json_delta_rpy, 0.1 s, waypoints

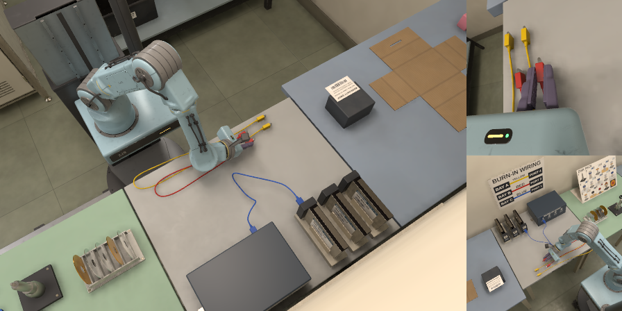R 453 337 895, -1 88 -48, 99 -4 -9, 11. Base. Camera 944 3 1981, -40 22 -89, 54 84 -3

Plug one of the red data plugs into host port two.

{"arm": {"position": {"x": 17.1, "y": -21.9, "z": 22.1}, "rotation": {"roll": 6.9, "pitch": 7.9, "yaw": -7.4}, "grip": 0.00}, "base": {"forward": 0.0, "left": -0.3, "turn_left": 0.0}}
